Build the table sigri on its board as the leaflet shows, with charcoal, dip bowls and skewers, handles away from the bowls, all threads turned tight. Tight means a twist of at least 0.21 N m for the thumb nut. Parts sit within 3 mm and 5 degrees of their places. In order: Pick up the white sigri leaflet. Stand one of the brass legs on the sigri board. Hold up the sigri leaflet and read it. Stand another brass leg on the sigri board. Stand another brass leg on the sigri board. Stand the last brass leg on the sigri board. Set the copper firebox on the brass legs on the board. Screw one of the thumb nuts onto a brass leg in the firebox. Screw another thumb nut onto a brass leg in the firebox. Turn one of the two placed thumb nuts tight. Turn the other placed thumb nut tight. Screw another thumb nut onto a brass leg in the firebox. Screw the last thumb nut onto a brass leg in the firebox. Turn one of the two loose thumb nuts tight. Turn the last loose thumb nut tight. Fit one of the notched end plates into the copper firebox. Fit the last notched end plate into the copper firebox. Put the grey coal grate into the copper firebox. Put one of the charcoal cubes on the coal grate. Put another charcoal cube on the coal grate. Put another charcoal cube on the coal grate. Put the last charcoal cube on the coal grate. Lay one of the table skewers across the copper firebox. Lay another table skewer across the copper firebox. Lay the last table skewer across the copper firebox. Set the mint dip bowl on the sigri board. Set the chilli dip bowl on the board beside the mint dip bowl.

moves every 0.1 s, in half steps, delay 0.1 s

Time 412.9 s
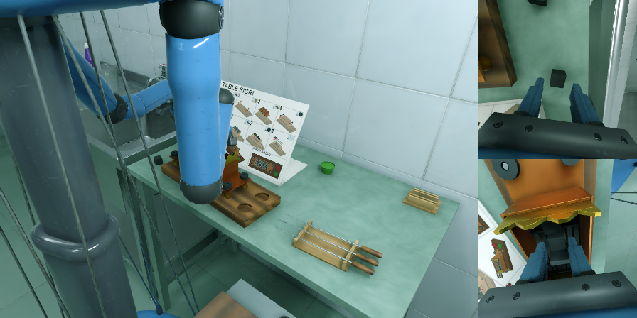C531 R477650497484597517428501430036e477617411 L440666563500600500448500586045e400603494

R534416496518522500500
R564436489518540502500
R587466482512550501500
R602492478508556500500
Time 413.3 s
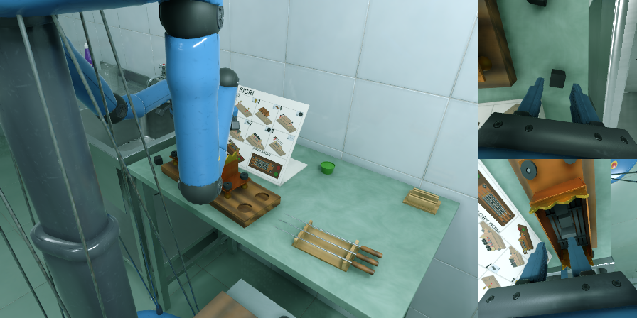C531 R484632497488594533418509444036e477617410 L440666563500600500448500586045e400603494

R607510477506558499500
R605520474502558500500
R595536474491552504500
R578552474480542507500
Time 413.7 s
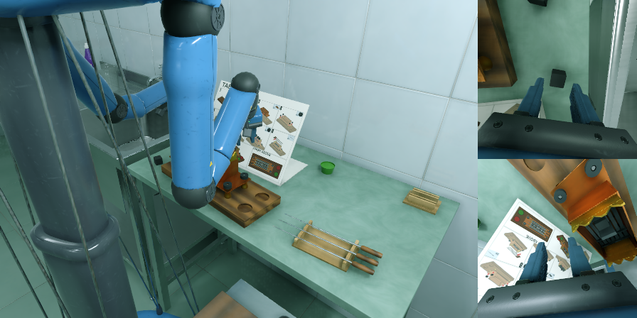C531 R507632492502592539402509484036e473616406 L440666563500600500448500586045e400603494

R548558481475524510500
R519556490474508512500
R503534495482502508500
hold
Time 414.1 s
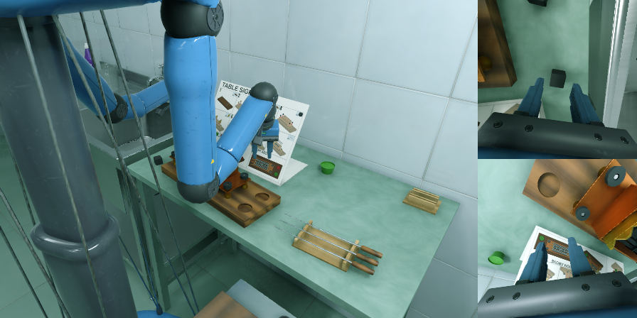C531 R518644488501597522400500503036e476617413 L440666563500600500448500586045e400603494

hold
hold
hold
L500520500
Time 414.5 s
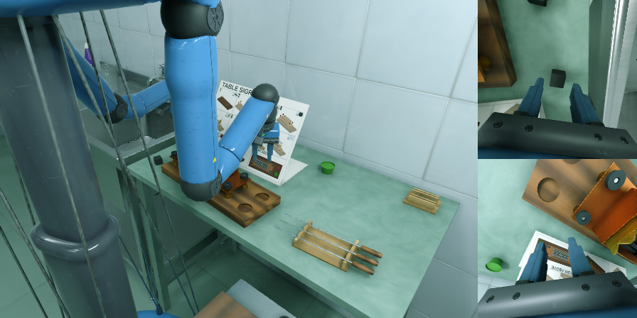C531 R518645487500598519400500503036e476617414 L440666563500600500448500586045e400603494

L498542500
L498548500
L500542500500500500478
L500524500
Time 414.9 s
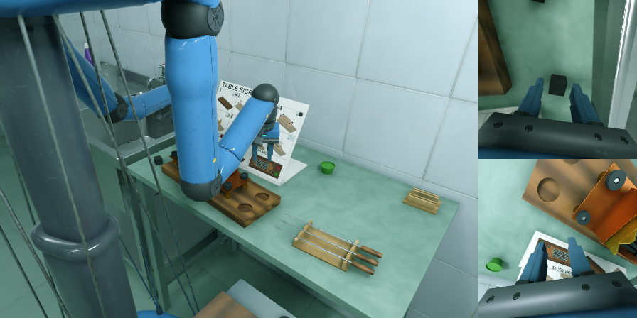C531 R518646487500598519400500503036e476617414 L440674563500600500448500586045e400603494

L500508500
hold
hold
hold
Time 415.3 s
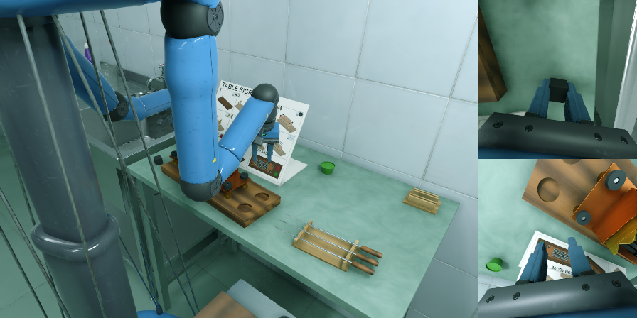C531 R518645487500598519400500503036e476617414 L440677563500600500448500586027e401602495

L500500500500500500495
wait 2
L500466500
L500432498
L505414489502506500500
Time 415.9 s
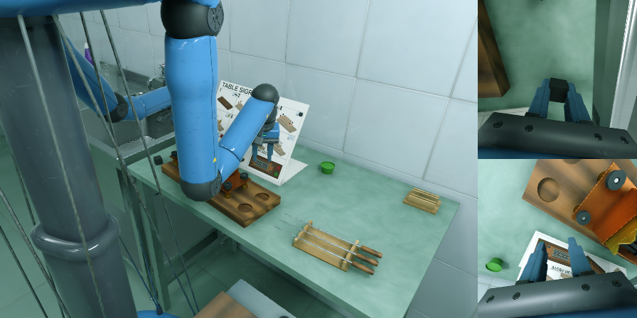C531 R518646487500598519400500503036e476617414 L440672563500600500448500586027e401603494

L513406479504516501500
L524412461506530501500
L534422445510542502500
L543432434512550503500
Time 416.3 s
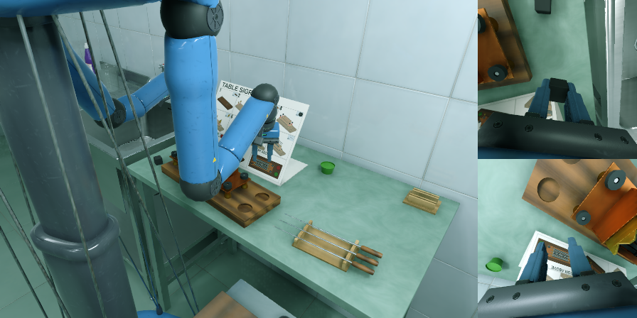C531 R518645487500598519400500503036e476617414 L444653557500600505464496593027e400606489

L548438429512556501500
L549440427513556499500
L549442427513556497500
L550452422509560496500
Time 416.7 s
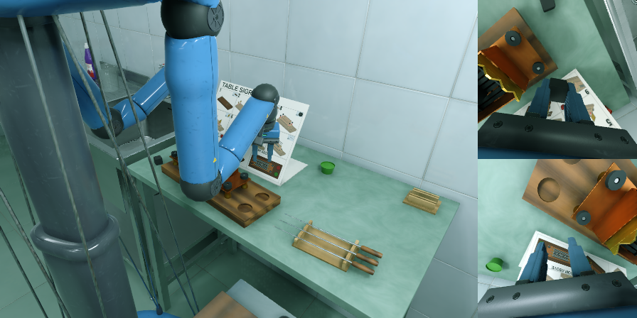C531 R518646487500598519400500503036e477617414 L454639541504599515504485599027e401609479

L549466417505562497500
L542500413498558501500
L533536413492554506500
L521566423487546511500
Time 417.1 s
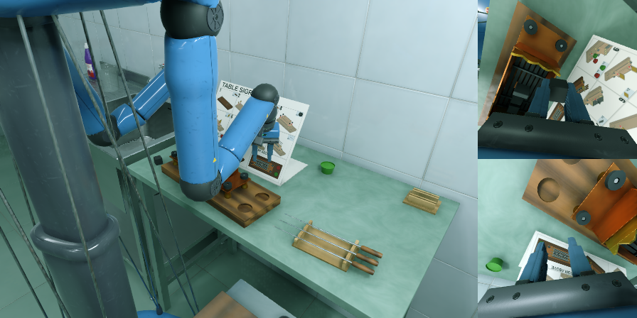C531 R518645487500598519400500503036e476617414 L464635523511599513547484587027e401611472

L511580437486536515500
L506578452488528516500
L503562464491520512500
L501534478494512507500
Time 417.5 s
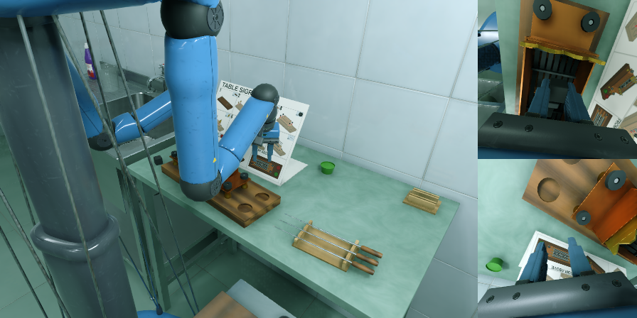C531 R518645487500598519400500503036e476617414 L466652510502600501569498572027e400613467

L499510494
L500500500
hold
hold
L500506500500498498500
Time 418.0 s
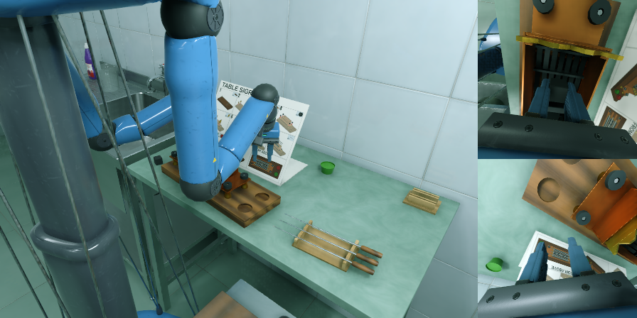C531 R518645487500598519400500503036e476617414 L466655508500600500571500570027e400613467

L500514500
L498516500
L499514498500500500510
L500508498500500500509
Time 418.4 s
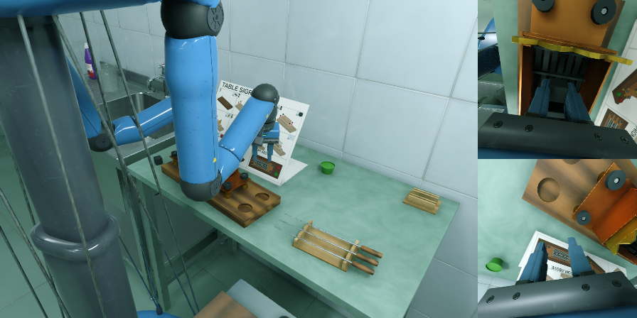C531 R518645487500598519400500503036e476617414 L466658508500600500571500571027e399613466

hold
L500500500
hold
hold
R486478507500498500500 L500468500
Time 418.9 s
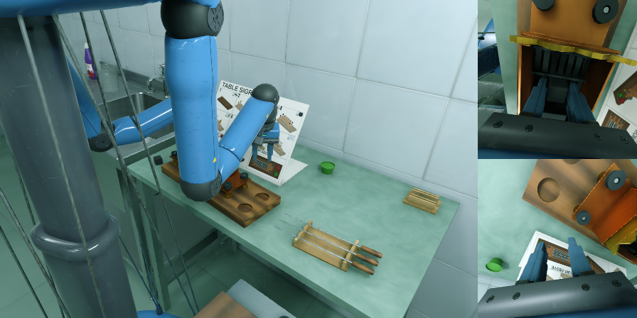C531 R518646487500598519400500503036e476617414 L466658508500600500571500571036e399613466

R467458517500494500503 L500438500503500497500
R443462531500488498500 L503432503510500484500
R422476543502486499504 L503438505516496475500
R411484546502486500500 L483440512515482471500
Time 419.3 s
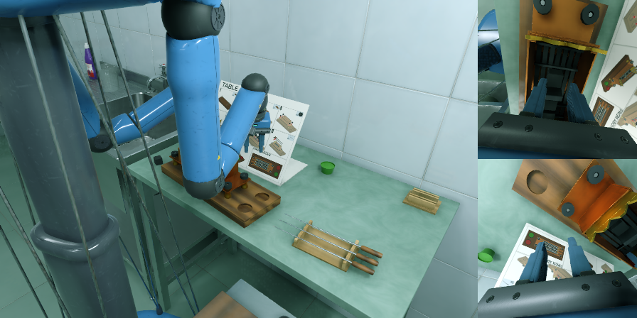C531 R509639492500598520400501497036e478617416 L467646508509599505570490571036e398613466

R408490548500484502503 L460440519509464471500
R408492548500484500500 L436450528499448477500
R410492550502484500500 L418462533492438484500
R410492550501484502500 L409472534489434487500
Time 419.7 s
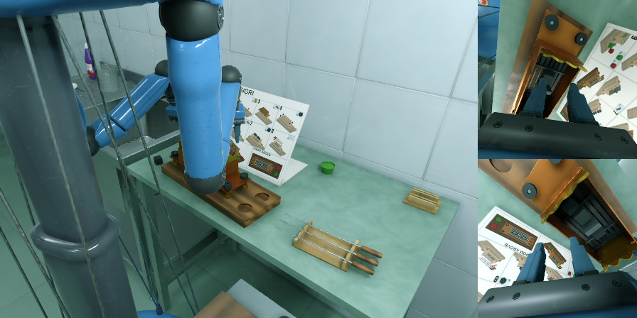C531 R488636503499598520401502485042e479617421 L456634513524596515542476588036e388616461

R410494548501484502503 L409476534489434487500
R410494548502484500500 L409476535489432485500
R410496548502484500500 L408476533490432483500
R409502546501484502500 L405476534492432484500
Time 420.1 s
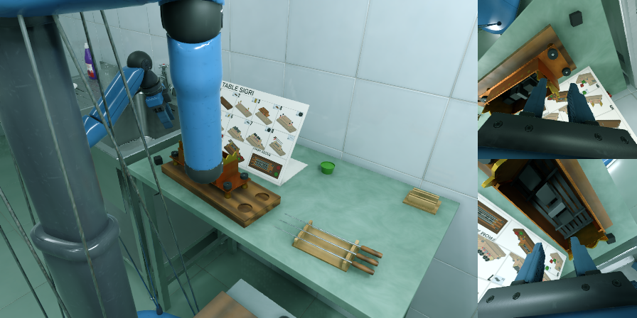C531 R468635514496598520404502473045e477616430 L436628520526594520490482598036e380617457

R409508544501484502500 L407476537496434483500
R409516544500484502500 L407476537500434484500
R410524542500486502500 L407474537502432482500
R412530538500488500500 L404474538504432483500
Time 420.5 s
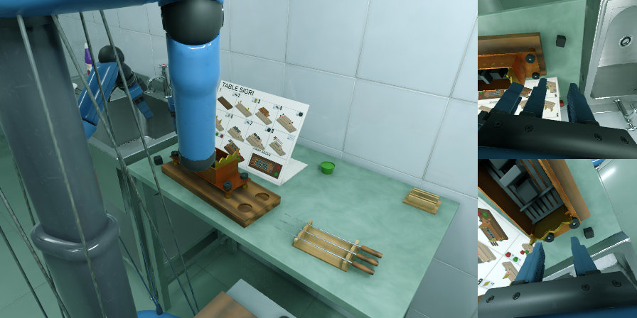C531 R448638523493598519407501462045e472613440 L415622528527591531441490580036e376617451

R415534537500488500500 L402474540506432483500
R415540537500488502500 L400474539508432483500
R420550534500488502500 L402474540512434486500
R432564527500490502500 L411476536513442491500
